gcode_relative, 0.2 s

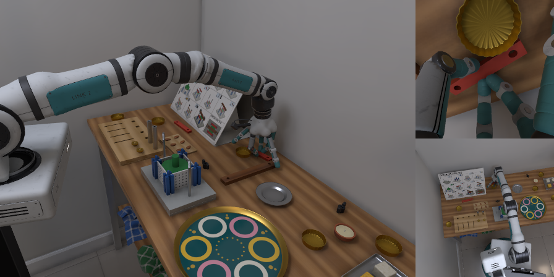R 798 226 838, 11 5 -99, 89 43 12, 12, tips 0 -24 147, 105 -34 136, 6 6 147, -5 6 148, -103 -33 138. Base. Camera 340 -638 1416, 24 84 -49, 96 -26 3

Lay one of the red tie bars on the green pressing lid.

G91 G1 X0.0 Y0.0 Z0.0 A0.0 B0.0 C0.0 S0.3
M100 (index) -3.7 0.8 2.1
M100 (ring) 0.1 -1.2 -0.6
M100 (little) 1.8 0.7 1.0
